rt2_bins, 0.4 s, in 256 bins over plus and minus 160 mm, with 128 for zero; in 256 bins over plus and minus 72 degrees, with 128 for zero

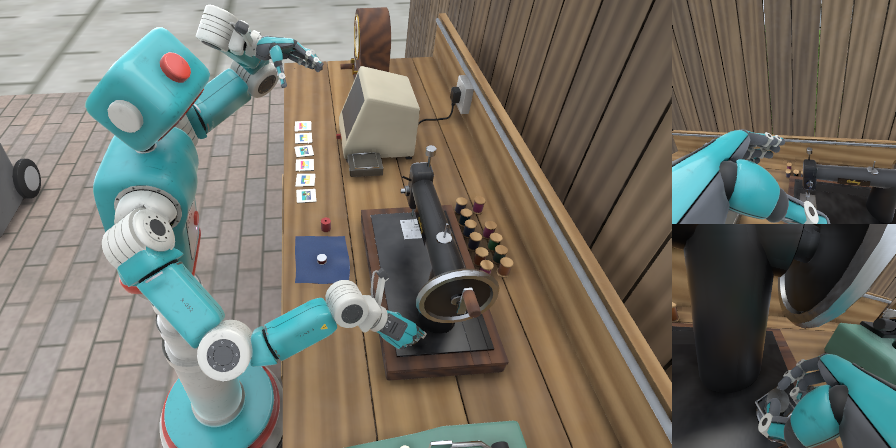R 490 -216 75, 39 44 -81, 74 -67 0, 5, tips 12 19 72, 12 39 73, 4 29 49, -6 26 44, -14 25 39. L 318 95 419, 51 -63 -58, -84 -52 -17, 63, tips 10 8 81, 14 -69 82, 3 -70 83, -8 -70 80, -19 -69 68. Camera 324 -684 820, 5 71 -71, 100 -7 -1

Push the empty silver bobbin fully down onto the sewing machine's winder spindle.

0 128 128 127 128 128 128 254 128 131 127 128 126 127 128 128 128 128 128 128 128 128 128 128 128 128 128 128 128 0 128 128 128 128 128 128 128 128 128 128 128 128 128 128 128
